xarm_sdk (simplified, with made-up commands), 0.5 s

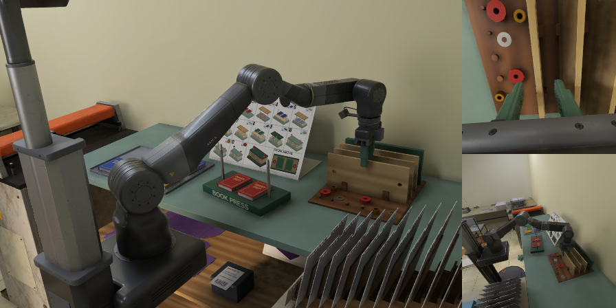R 708 -369 132, 0 0 -100, 100 1 0, 42. Base. Camera -643 -861 760, 73 56 -39, 59 -81 -7
arm.set_servo_cartesian([708.4, -369.3, 132.0, -180.0, 0.2, 90.6])
arm.set_gripper_position(327)
base.move(0.0, 0.0, 0.0)

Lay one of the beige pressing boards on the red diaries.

arm.set_servo_cartesian([708.0, -368.9, 132.6, -179.9, 0.1, 90.6])
arm.set_gripper_position(0)
